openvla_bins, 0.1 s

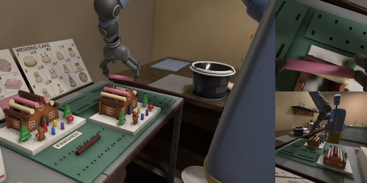R -72 -78 1078, 14 62 77, 97 6 -22, 116, tips 0 -72 176, 15 66 178, -15 69 178. Camera 503, 4 -93 -36

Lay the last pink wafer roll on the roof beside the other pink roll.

128 135 124 127 137 131 191 128 128 128 128 128 128 128 128 128
